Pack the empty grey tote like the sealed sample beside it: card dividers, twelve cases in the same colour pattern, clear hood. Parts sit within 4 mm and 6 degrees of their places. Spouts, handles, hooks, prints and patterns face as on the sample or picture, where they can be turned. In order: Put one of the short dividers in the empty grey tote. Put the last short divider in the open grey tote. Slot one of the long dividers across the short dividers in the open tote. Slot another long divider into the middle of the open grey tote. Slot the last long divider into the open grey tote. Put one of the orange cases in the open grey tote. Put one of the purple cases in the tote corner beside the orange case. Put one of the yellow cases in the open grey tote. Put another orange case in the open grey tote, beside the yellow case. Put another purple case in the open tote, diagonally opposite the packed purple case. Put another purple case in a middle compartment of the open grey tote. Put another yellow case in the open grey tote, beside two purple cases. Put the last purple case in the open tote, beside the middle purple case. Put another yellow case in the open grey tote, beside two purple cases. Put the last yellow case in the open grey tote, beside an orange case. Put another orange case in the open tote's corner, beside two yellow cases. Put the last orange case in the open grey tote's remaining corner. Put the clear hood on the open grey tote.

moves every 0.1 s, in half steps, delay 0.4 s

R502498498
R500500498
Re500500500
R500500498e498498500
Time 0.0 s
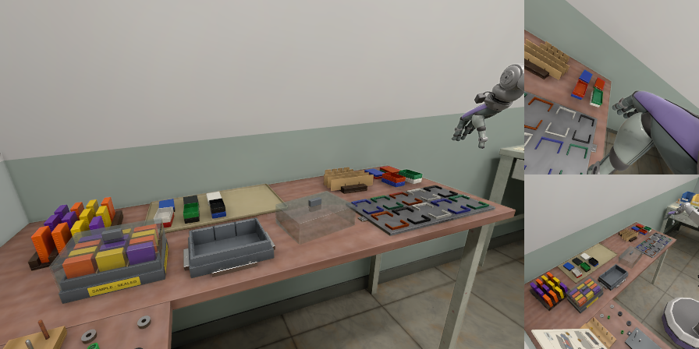C519 R676551460500600500500500600093t515490622i521603619m504605623r487605619l472601598e679506408

Re500496500
Re500496500
Re500494498
R502498498
R502496498e500494498
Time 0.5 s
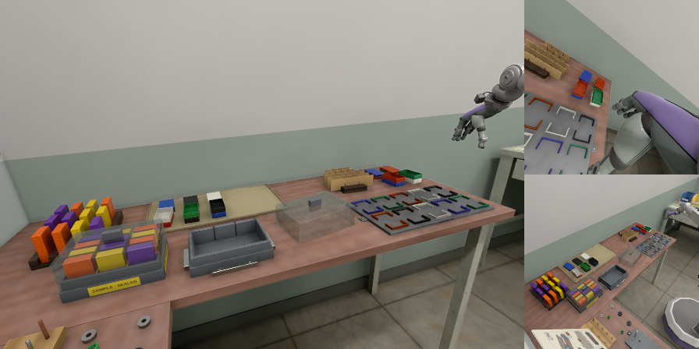C519 R676551460500600500500500600093t515490622i521603619m504605623r487605619l472601598e679505408

hold
hold
hold
R500498498
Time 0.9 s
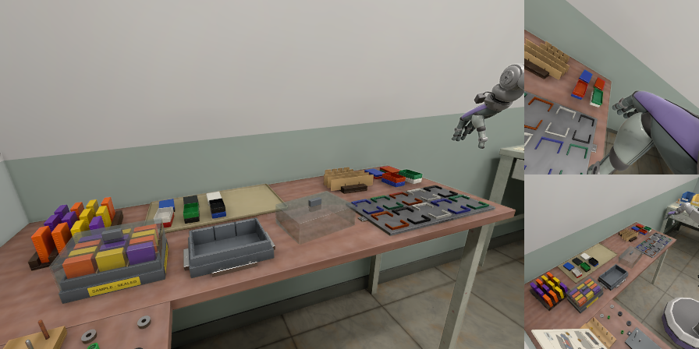C519 R676551460500600500500500600093t515490622i521603619m504605623r487605619l472601598e679504408

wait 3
Ri501500500r500495501l500499500
Rm501500500r500474502l501486506
Ri502500500m502500500r501442488l504458504
Rm502500500r503437465l508440486
Rr504457462l508449469
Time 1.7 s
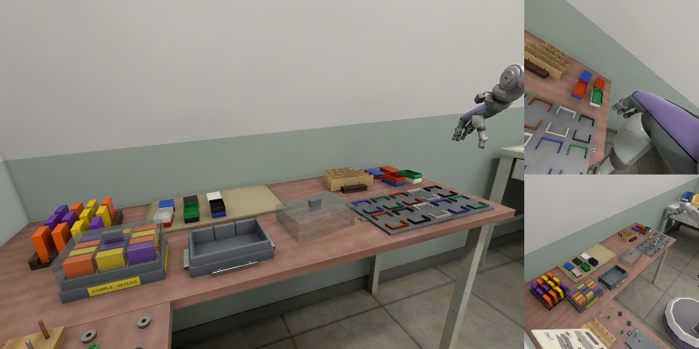C519 R676551460500600500500500600093t515490622i521603619m504605623r487605620l472601598e679504408

Rr503483470l506473471
Rr501497491l503493484
Rr500499497l502499497
R497504504t500503500i500498501m500497500r500499496l502499496
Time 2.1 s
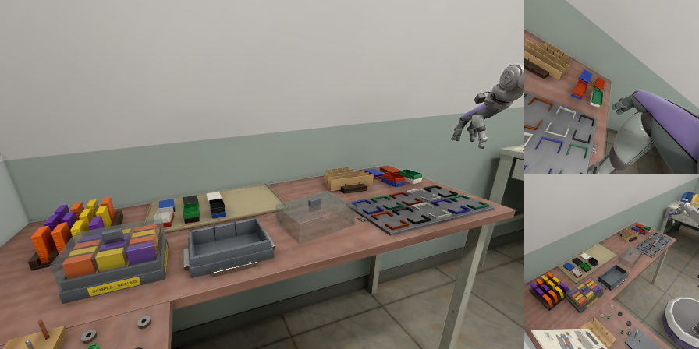C519 R676551460500600500500500600093t515490622i523603619m506605623r490540600l477549597e679504408

R491516517500498500500t500507500i500494502m500493500
R482532531500494500500t500510500i500492503m500491500
R473544544500490500500t500511500i500490503m500490500
R468552551500488500500t500511500i500490502m500489500
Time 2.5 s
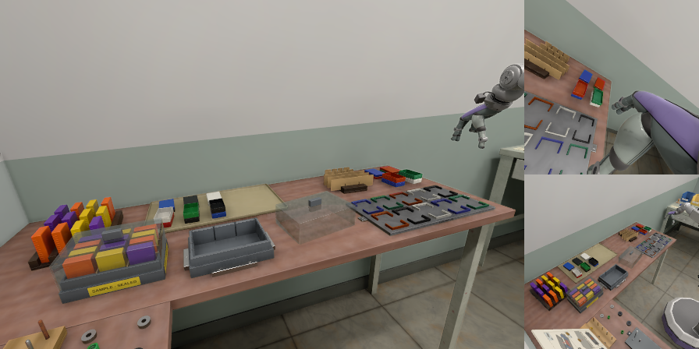C519 R676551460500600500500500600093t515490622i523603619m506605623r491532582l481533574e679504408

R464560560502488500500t500511500i500489501m500489500
R462566564502486500500t500510500i500489501m500489500
R459568568502486500500t500507500i500489500m500489500
R460566564500486500500t500506500i500490500m500489500
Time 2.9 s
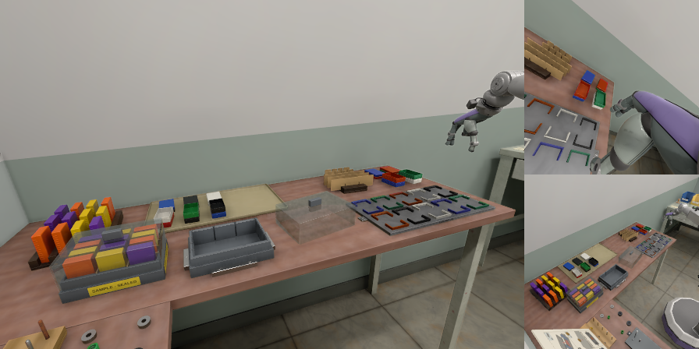C519 R672557467500600499496501600077t515502622i523593622m506594623r491531578l482532571e676511416

R464562560500486500500t500505500i500491500m500489500
R468554553502488500500t500506500i500491500m500489500
R471546545502492502500t500507500i500490500m500489500
R480532533502494502500t500507500i500493500m500495500
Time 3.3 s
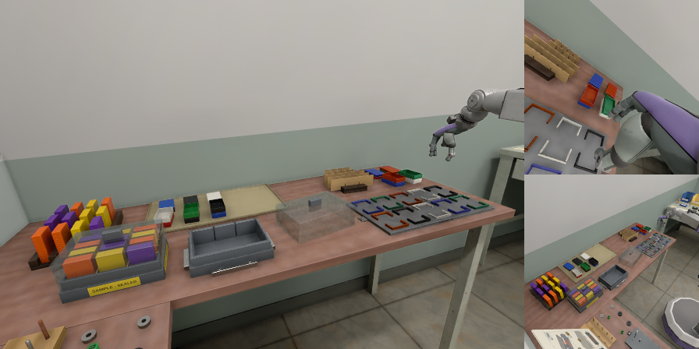C519 R664570479500600499487501599051t515513622i523579623m506580623r491531578l482532571e671521429

R491516517t500508500i500493500m500495500
Rt500509500m500496500
Rt500505500
Rt500505500
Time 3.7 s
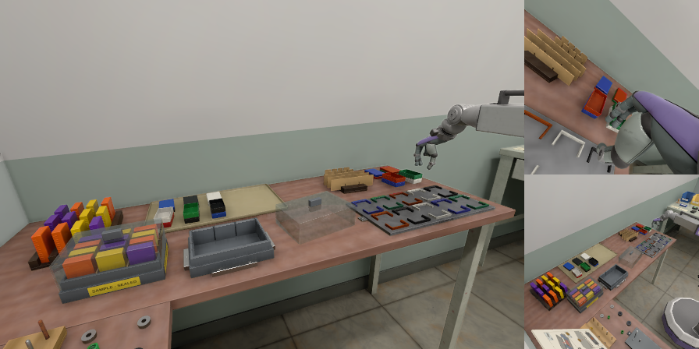C519 R658581490500600499480501598031t515521622i523567623m506566623r491531578l482532571e668530439

Rt500503499i500498500m500499499
Rt500508497i500496499m500496498r500499498l501500498
R503496496t500503500i501500500m501500500r500500499l501500500
R503494496t500503500i500499500m500499500
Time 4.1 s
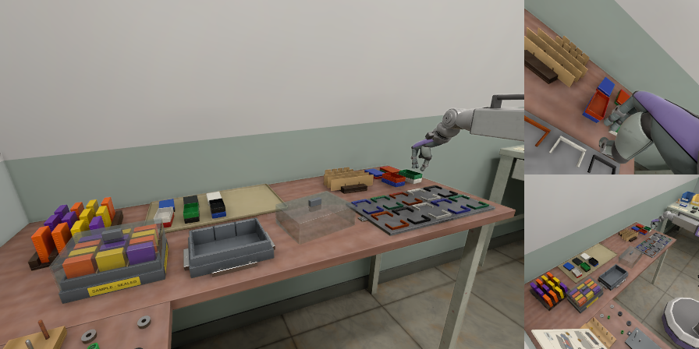C519 R657582491500600500479500598018t515529622i523562623m506562623r491531578l482532571e668530440

Rt500506498i499497499m500498499r500499497l501500498
R503496496t500499500i500501500m500502500r499500500l500500501
Rm500502501r500500501
hold
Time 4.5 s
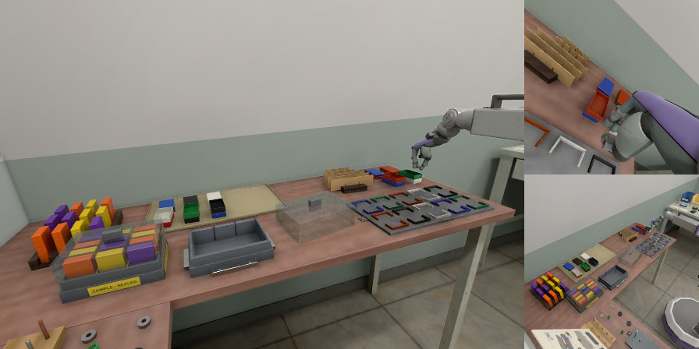C519 R657582491500600500479500598011t515534622i524560622m506560622r491531578l482532570e668530439

hold
B503504500
B508512500
B514522500
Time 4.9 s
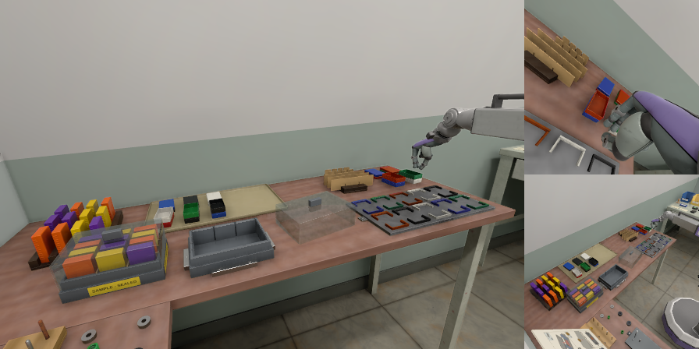C519 R657582491500600500479500598012t515534621i524561622m506561623r491531578l481532571e668530439

B520532500
B526540500
B530546499
B534551499
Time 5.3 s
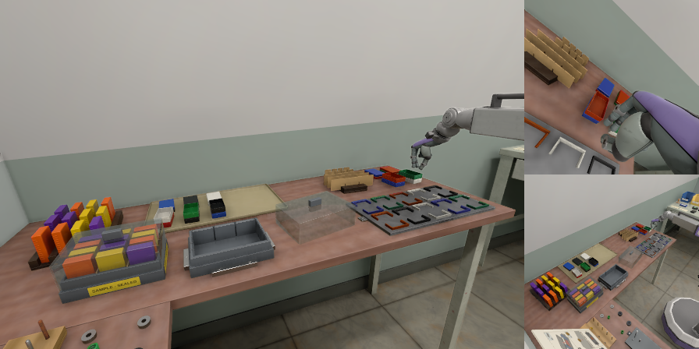C519 R655582493499600500479500598013t515534621i524561622m506561623r491531579l482532571e664530442

B536556500
B537558500
B537558499
B536555499
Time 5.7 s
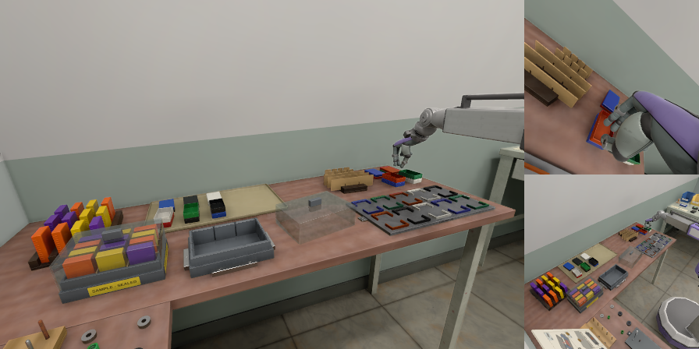C519 R638582504499600500479500598013t515534621i524561622m506561623r491531579l482532571e645530454

B534552500
B531547500
B527541500
B522533500
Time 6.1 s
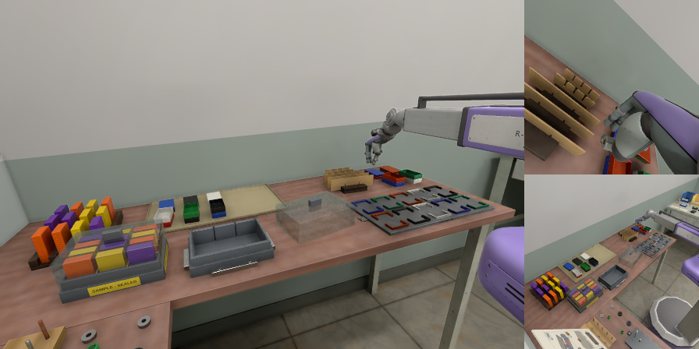C519 R614582520500600500479500598013t515534621i524561622m506561623r491531579l482532571e622530470

B516525500
B509515500
hold
hold
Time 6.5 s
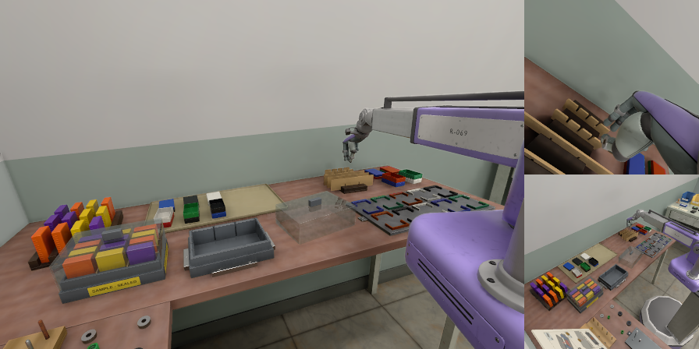C519 R595582532500600500479500598013t515534621i524561622m506561623r491531579l482532571e604530481

hold
hold
hold
hold
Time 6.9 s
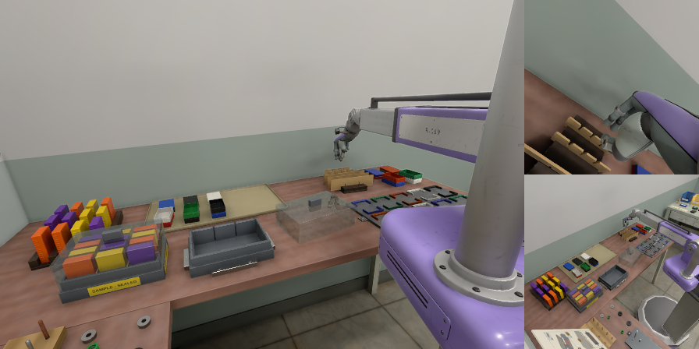C519 R590582535500600500479500598013t515534621i524561622m506561623r491531579l482532571e601530484

hold
R504510499
R508524501
R511540504
